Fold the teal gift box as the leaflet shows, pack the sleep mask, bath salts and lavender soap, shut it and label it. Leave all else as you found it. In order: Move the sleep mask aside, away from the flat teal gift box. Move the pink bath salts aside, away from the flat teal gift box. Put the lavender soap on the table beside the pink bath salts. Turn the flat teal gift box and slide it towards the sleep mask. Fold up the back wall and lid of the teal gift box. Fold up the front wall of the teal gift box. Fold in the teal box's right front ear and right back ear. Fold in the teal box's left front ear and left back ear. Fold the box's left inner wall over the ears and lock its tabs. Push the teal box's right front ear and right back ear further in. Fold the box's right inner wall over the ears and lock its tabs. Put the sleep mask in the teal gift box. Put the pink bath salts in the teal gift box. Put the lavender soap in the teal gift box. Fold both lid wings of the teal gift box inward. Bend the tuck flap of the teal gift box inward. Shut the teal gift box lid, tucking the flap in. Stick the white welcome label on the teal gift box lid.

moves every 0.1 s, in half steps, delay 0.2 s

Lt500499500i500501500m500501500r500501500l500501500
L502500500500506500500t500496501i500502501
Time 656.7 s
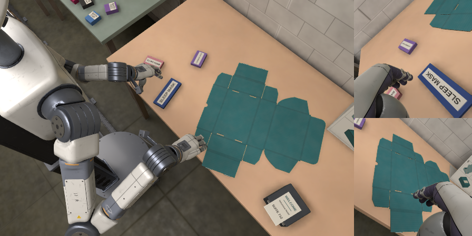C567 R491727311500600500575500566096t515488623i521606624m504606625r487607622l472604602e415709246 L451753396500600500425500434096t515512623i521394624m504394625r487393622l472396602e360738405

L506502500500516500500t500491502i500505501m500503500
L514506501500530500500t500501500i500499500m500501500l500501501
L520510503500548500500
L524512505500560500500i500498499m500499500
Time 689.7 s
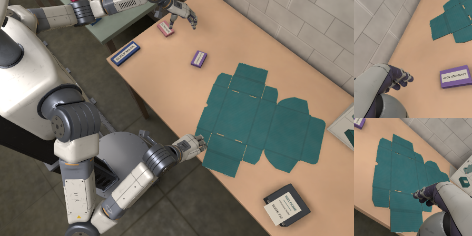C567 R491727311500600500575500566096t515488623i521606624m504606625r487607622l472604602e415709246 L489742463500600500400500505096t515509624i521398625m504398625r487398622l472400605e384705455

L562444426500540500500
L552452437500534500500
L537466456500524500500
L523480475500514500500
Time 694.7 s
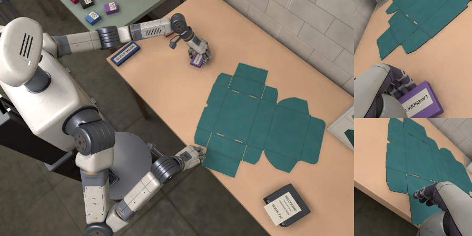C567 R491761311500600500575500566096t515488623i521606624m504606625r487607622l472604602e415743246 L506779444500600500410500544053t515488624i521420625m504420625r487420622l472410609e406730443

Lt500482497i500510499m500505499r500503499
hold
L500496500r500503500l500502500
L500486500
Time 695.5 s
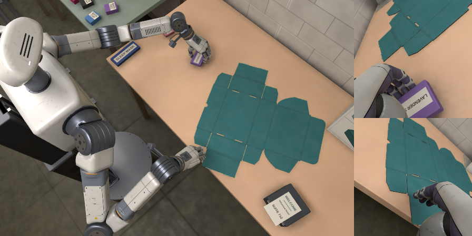C567 R491761311500600500575500566096t515488623i521606624m504606625r487607622l472604602e415743246 L506775444500600500410500544050t516486624i521420625m504420625r487421622l472413609e405729443

L471466558
L459480583498498500500r501503499l500501500
L452494599
L450504601500496500500
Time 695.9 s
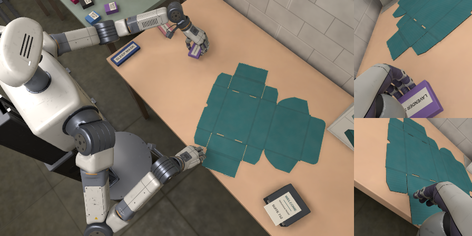C567 R491761311500600500575500566096t515488623i521606624m504606625r487607622l472604602e415743246 L501767453500600500410500544050t515486624i521420625m504420625r487421622l472414609e402727450

L457516587
L468534562r500502500l500501500
L482546535
L493550514
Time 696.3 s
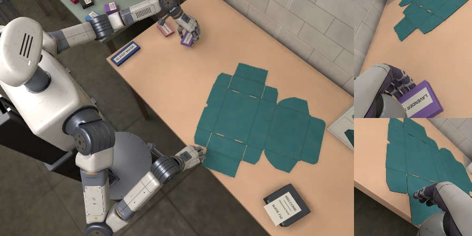C567 R491761311500600500575500566096t515488623i521606624m504606625r487607622l472604602e415743246 L493769469500600500409501542050t515486624i521420625m504420625r488421621l472415609e397726454

L500542502
L500530498t499483498l500501500
L500516500
hold
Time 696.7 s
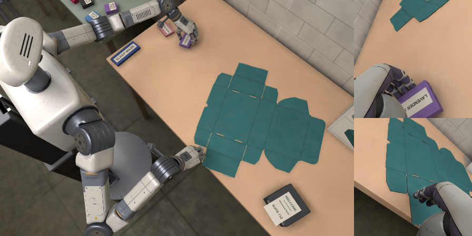C567 R491761311500600500575500566096t515488623i521606624m504606625r487607622l472604602e415743246 L492778472500600500409500542050t515486624i521420625m504420625r488420622l472416609e397728454

hold
hold
L500498498t500487498i500507499m500504499l500501500
L500496498t500495500i500502500m500501500r500501500
Lt500501500i500499500m500499500r500499500l500499500
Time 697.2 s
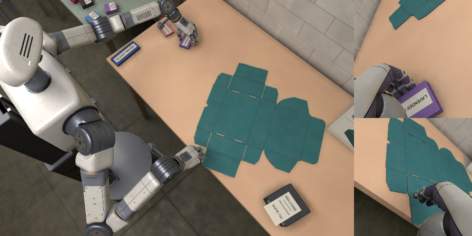C567 R491761311500600500575500566096t515488623i521606624m504606625r487607622l472604602e415743246 L492779472500600500409500542051t514486624i521421625m504420625r488420622l472417609e397728453

Lt500503500i500497500m500497500r500496500l500496500
Lt500504500i500495500m500495500r500494500l500495500
Lt500512500i500489500m500489500r500489500l501493499
Lt501509500i500491500m500492500
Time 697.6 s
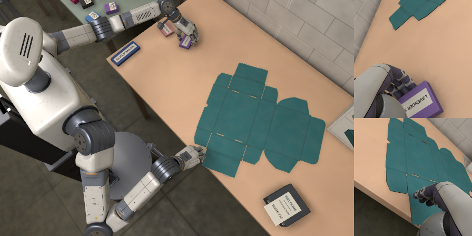C567 R491761311500600500575500566096t515488623i521606624m504606625r487607622l472604602e415743246 L492778472500600500409500542055t514489624i521418625m504418625r488418622l472415609e397728453

Li500495500r500495500
Ll500499500
L500496500l500499500
L500486500l500498500
L500468500e495490512
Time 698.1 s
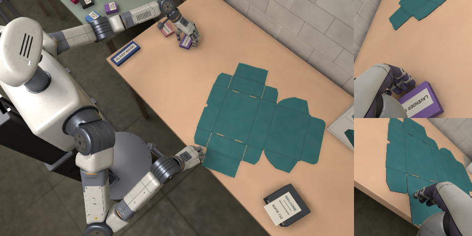C567 R491761311500600500575500566096t515488623i521606624m504606625r487607622l472604602e415743246 L492778472500600500409500542074t515498624i521409625m504409625r487408622l473408608e397728453

L500452500e495484516
L500444492e491486517
L499442476
L497450450
